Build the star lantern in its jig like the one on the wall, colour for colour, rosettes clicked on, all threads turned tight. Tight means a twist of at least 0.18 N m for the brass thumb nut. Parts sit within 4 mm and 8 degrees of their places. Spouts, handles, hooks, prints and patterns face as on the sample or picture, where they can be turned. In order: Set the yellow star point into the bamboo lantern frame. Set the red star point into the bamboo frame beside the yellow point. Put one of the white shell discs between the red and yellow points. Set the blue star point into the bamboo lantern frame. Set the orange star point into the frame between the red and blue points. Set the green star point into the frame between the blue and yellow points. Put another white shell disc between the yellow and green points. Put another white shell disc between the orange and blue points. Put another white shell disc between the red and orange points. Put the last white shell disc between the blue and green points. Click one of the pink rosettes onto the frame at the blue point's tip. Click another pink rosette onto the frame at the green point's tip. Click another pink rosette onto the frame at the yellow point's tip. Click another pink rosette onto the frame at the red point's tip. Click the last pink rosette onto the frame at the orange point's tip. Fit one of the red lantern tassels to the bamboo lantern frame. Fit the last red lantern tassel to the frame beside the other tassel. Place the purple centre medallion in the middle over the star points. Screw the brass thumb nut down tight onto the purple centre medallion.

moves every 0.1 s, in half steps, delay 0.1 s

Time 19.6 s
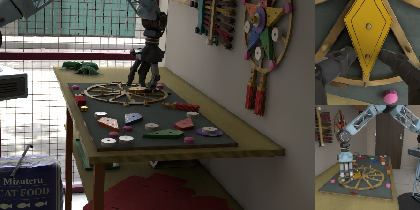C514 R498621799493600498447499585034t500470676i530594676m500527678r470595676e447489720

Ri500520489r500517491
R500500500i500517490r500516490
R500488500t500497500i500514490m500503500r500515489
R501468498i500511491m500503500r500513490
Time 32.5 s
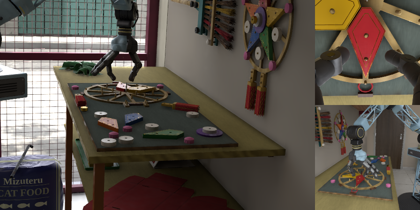C514 R472611799499600493401498484056t500459676i530623658m500538678r470624657e443477710

R523498403501540498500i500504496
R523500403501540498500
R524498401501540498500i500504497
R523500403501540498500
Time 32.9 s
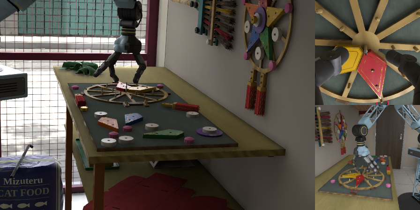C514 R477611779499600495401500512057t500459676i530622659m500539678r470625657e440469699

R523500403499540497500i500502498
R523500403499540497500
R523498403501540498500
R525498403501540498500
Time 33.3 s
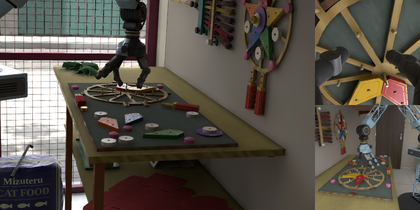C514 R481611760499600495408501540057t500459676i530625657m500539678r470625657e436462690

R524500401500540500500
R523500403500540500500
R523500403501540498500
R523498403501540498500
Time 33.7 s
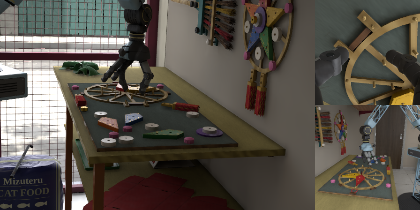C514 R486611740499600497423501564057t500459676i530625657m500539678r470625657e433458681

R522500404501540498500
R523500403499540497500
R523500403499540497500
R523500403500540500500
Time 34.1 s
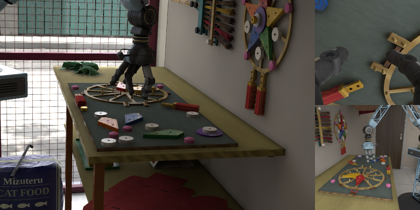C514 R491611720500600498445502583057t500459676i530625657m500539678r470625657e430455674

R523500403500540500500
R523500403501540498500
R522498404501540498500
R523498403501540498500
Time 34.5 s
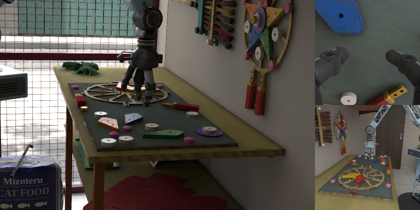C514 R496611700500600499471501596057t500459676i530625657m500539678r470625657e428454667

R524500401500540500500
R523502403500540500500
R522504400500538500500
R523508403501534498500
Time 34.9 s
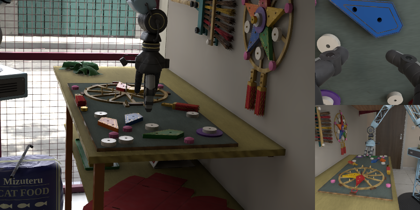C514 R501611680500600500499500600057t500459676i530625657m500539678r470625657e429454660

R518518422500524500500
R512526450500512500500
R506522478
R502508492
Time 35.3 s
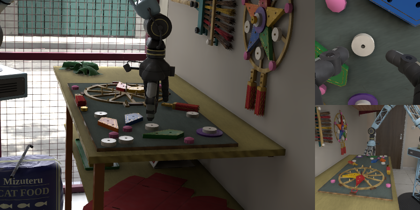C514 R504615666500600501513499599057t500459676i530625657m500539678r470625657e432456656

hold
hold
hold
R499512502
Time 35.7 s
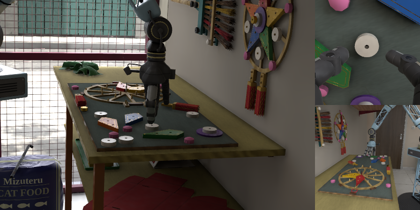C514 R504615666500600500513500599057t500459676i530625657m500539678r470625657e432456656

R499524502
R499532502
R500530500
R500524500
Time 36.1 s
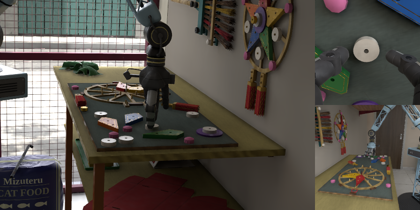C514 R504621666500600500513500599057t500459676i530625657m500539678r470625657e436459656

R500518500
hold
R500502500
hold
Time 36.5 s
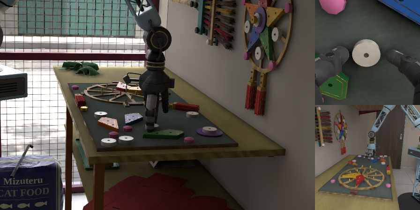C514 R504623666500600500513500599057t500459676i530625657m500539678r470625657e437460656

Rt500504500m500497500
Rt500507500m500494500
Rt500511500m500490500
Rt500512500m500488500
Rt500504499i500499501m500497499
Rt500510498i500495505m500490498r500495505
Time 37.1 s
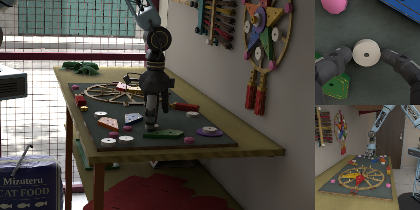C514 R504622666500600500513501599042t500465677i530625657m500530678r470625657e437460656

Rt500514496i500493506m500484495r500493506
Rt500515496i500493506m500483495r500493506
R499492502t500515496i500492506m500484495r500492506
R499472502i500492506r500492506
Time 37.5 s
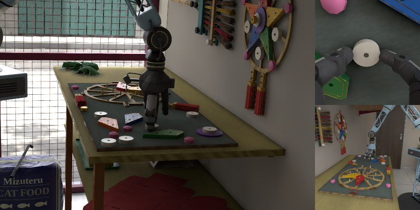C514 R504622666500600500513500599038t500467676i530617663m500528677r470617663e437460656

R498446514501506498500i500492506r500492506
R495426540500514500500i500492505m500483495r500492505
R491432571500524500500i500492505r500492505
R491454595500532500500i500493504r500492505
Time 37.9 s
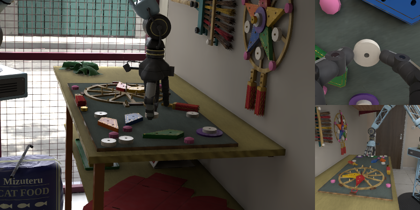C514 R503610673500600500522500598038t500467676i530607670m500528677r470607670e428453660

R488480607500536500500i500493504r500492505
R487494615499536502500
R487500615502536501500i500495502r500497501
R487502615502538501500
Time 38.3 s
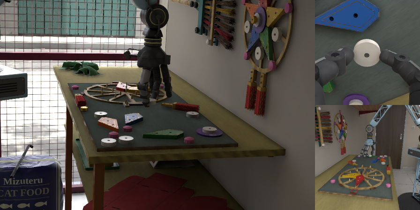C514 R501607696500600500546500589038t500467676i530600674m500528677r470600675e426453673

R487500613500538500500i500497501r500499500
R487500615500538500500i500496502r500497501
R487500615502536501500r500496502
R486500612502536501500
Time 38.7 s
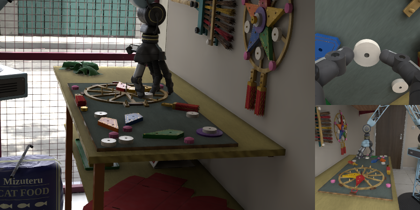C514 R498607719500600500568500573038t500467676i530596676m500528677r470597675e425454686

R487500615501538498500
R487500615501538498500
R487500615501538498500
R487500613502536501500
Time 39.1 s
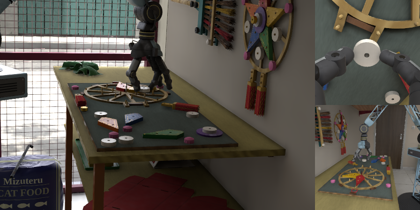C514 R495607742500600500585500552038t500467676i530595677m500528677r470595676e424457700

R487500615500536500500
R487500613500538500500
R487500615501538498500
R487500613503538499500
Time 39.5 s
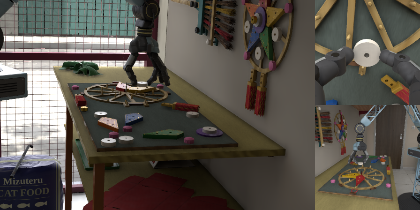C514 R492607766500600500596500528038t500467676i530595677m500528677r470595676e421463714

R487500615503536499500
R487500613500536500500
R487500615500538500500
R487502615501538498500
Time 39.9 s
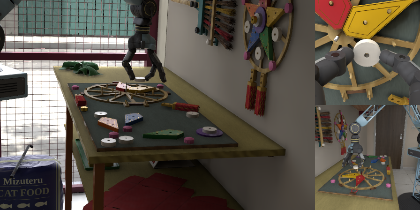C514 R489607789500600500600500502038t500467676i530595677m500528677r470595676e419470728

R487506609501534498500
R488510598503528499500
R492520574502518501500
R496534542502510501500
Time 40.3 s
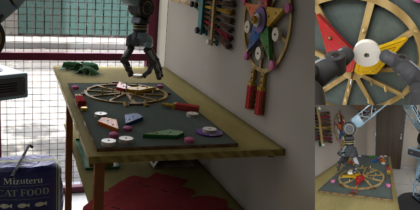C514 R487609809500600500598500481038t500467676i530595677m500528677r470595676e417479740

R499534517
R500520504
R500502500501500498500
hold
